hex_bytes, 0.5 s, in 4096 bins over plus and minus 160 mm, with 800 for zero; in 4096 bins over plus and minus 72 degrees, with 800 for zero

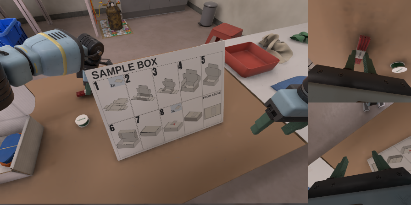R 295 313 163, 0 100 0, -100 0 0, 70. L -300 458 436, -35 93 -13, 36 1 -93, 22. Base. Head 0 52. Camera 485, 0 78 62, 100 0 0

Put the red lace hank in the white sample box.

8008008008008008005D46D18D73E58C389BAB3FFF800800800800800
